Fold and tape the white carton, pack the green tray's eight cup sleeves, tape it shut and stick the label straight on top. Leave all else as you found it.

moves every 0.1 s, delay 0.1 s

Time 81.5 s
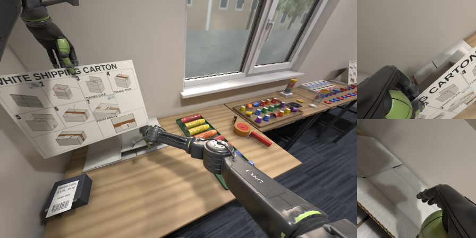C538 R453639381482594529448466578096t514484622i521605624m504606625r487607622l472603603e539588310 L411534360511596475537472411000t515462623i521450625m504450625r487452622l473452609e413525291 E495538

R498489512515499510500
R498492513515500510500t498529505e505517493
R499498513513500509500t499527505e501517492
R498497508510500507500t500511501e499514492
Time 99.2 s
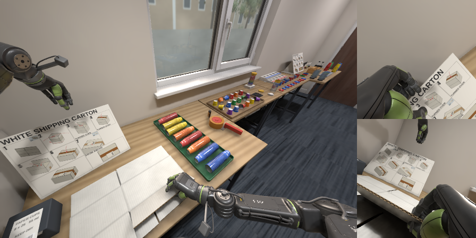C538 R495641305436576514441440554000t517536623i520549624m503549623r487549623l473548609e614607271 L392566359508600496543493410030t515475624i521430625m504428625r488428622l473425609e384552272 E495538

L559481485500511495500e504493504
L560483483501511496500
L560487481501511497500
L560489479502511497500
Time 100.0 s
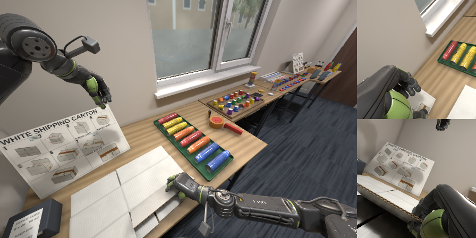C538 R495641305436576514441440554000t517536623i520549624m503549623r487549623l473548609e613607271 L444557343515599498513496401034t515477625i521429625m504428626r488428622l473425609e389549278 E495538

L550500474503507499500
L545501475503507500500
L539500478502506501500
L534499480502505501500
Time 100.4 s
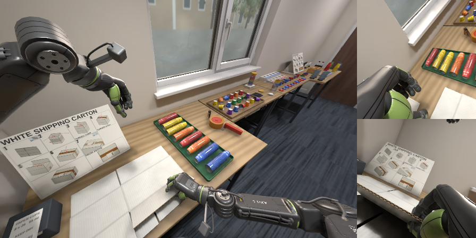C538 R495641305436576514441440554000t517536623i520549624m503549623r487549623l473548609e613607271 L463558333515599501503500400034t515477625i521429625m504428626r488428622l473425609e394547283 E495538

L528499482502504500500
L522498485502503500500
L513498491
L505499496
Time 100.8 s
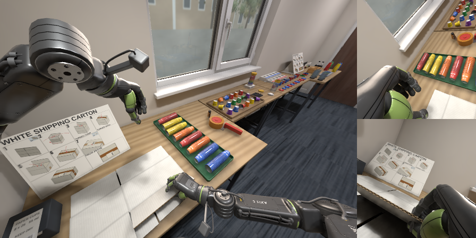C538 R495641305436576514441440554000t517536623i520549624m503549623r487549623l473548609e613607271 L475558326514599503497504400034t515477625i521429625m504428626r488428622l473425609e400545288 E495538

hold
L499499499
hold
Rt501533483i498477486
L499499499
L498499499
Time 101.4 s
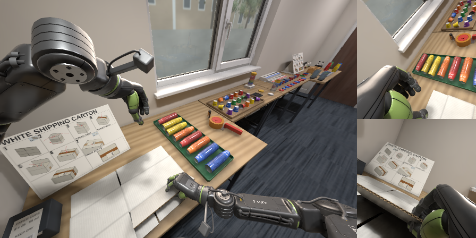C538 R495641305436576514441440554000t517536623i521549624m503549623r487549623l473548609e613607271 L477558325514599503496504400034t515477625i521429625m504428626r488428622l473425609e400544289 E495538

hold
hold
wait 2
B500500501
B500499502
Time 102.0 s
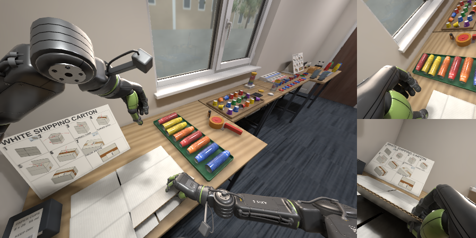C538 R495641305436576514441440554000t517536623i521549624m503549623r487549623l473548609e613607271 L476558325514599503496504400034t515477625i521429625m504428626r488428622l473425609e400544288 E495538

R500499500 B499498503
R500499501499501500500 B499497505
B499497506
R501499500500501500500 B498497507
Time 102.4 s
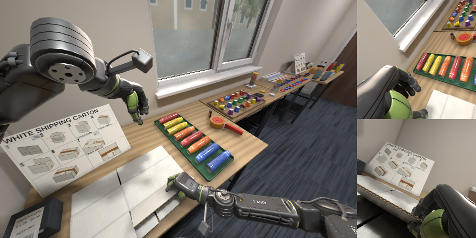C538 R495641305436576515442440555000t517536623i521549624m503549623r487549623l473548609e613608271 L476558325514599503496504400034t515477625i521429625m504428626r488428622l473425609e400544288 E495538

R501499501 B498496508
R500499501500501499500 B498495509
R500499502499502499500 B498495510
R501499502499502500500 B497495511
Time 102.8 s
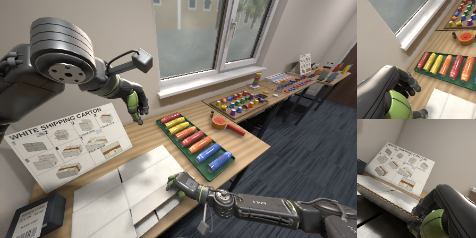C538 R495641306437576517443440556000t517536623i521549624m503549623r487549623l473548609e613608270 L476558325514599503496504400034t515477625i521429625m504428626r488428622l473425609e400544289 E495538

R501500501500502500500 B497494512
R501500501500503500500 B497493513
R501499502499503500500 B497492514
R501499503499503500500 B497492515
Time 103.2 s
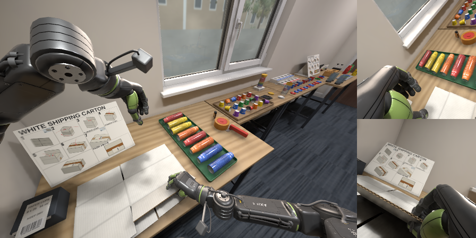C538 R496642308437576519446440559000t517536623i521549624m503549623r487549623l473548609e613609269 L476558325514599503496504400034t515477625i521429625m504428626r488428622l473425609e400544289 E495538

R501499503500503500500 B497492516
R501499503500503499500 B496492517
R501499503499503499500 B496491518
R501499503499503500500 B496490519
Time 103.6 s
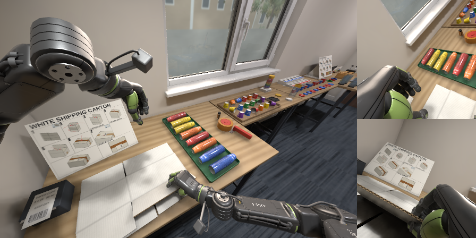C538 R496641309439576522448440561000t517536623i521549624m503549623r487549623l473548609e612610268 L476558325514599503496504400034t515477625i521429625m504428626r488428622l473425609e400544289 E495538

R502500504499504500500 B496490520
R503500504499504500500 B496490520
R502499503500504500500 B496490520
R501499504500504500500 B495489521
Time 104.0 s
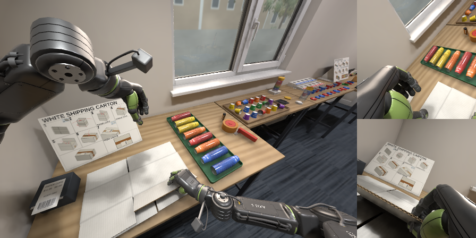C538 R497641312440576526453440565000t516536623i521549624m503549623r487549623l473548609e611612267 L476558325514599503496504400034t515477625i521429625m504428626r488428622l473425609e400544288 E495538

R501499504499504500500 B495489522
R502499503499504499500e499499503 B495489523
R503499504500504499500 B495488523
R503499504500504500500 B495488523
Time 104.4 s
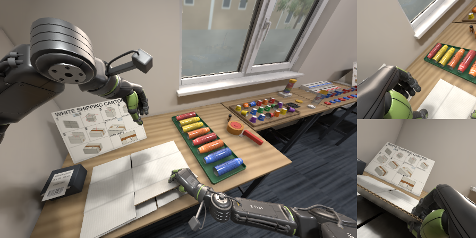C538 R498641314442576530457440567000t516536623i521549624m503549623r487549623l473548609e610613267 L476558325514599503496504400034t515477625i521429625m504428626r488428622l473425609e400545289 E495538

R503500504499505500500 B495488523
R502499504499505500500 B495488524
R502499504500505500500 B495488524
R503499504500505500500 B495488524
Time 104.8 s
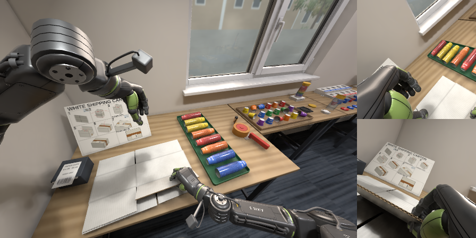C538 R499642316444576534462440570000t516536623i521549624m503549623r487549623l473548609e609614265 L476558325514599503496504400034t515477625i521429625m504428626r488428622l473425609e400545290 E495538

R503500504499504500500 B495487525
R503499505499504500500 B495487525
R504499505499505500500 B495488525
R504499504500505500500 B495488524
